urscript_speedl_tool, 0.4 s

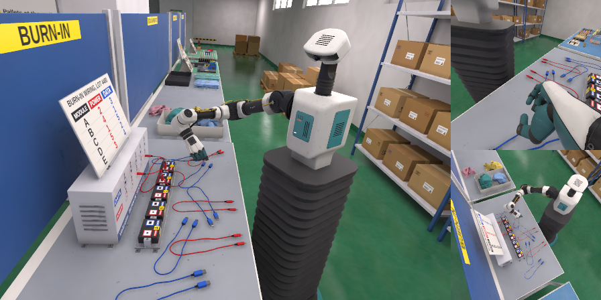R -49 657 1215, 46 87 19, 38 0 -92, 11, tips 17 29 106, 18 66 107, 6 43 75, -10 40 66, -22 39 60. Base. Camera 1619, 3 44 90, 100 -8 0

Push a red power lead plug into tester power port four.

speedl(in_tool([0.000, 0.001, 0.000, 0.00, 0.00, 0.00]), a=5)
rq_move(225)
set_thumb([0.000, 0.000, 0.000])
set_index([0.000, 0.000, 0.000])
set_middle([0.000, 0.000, 0.000])
set_ring([0.000, 0.000, 0.000])
set_little([0.000, 0.000, 0.000])
set_base([-0.115, -0.088, 0.090])
